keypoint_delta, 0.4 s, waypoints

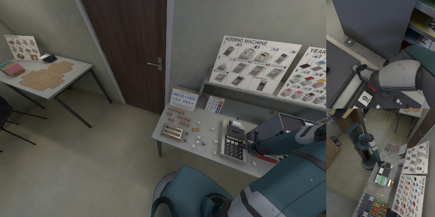R 562 781 246, -31 84 45, 86 45 -24, 0, tips 65 44 113, 23 53 124, 6 38 105. Base. Camera 850, 0 81 59, 100 0 0

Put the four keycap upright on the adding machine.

R449478476486496496482499492t499500500i498497498 B500500500
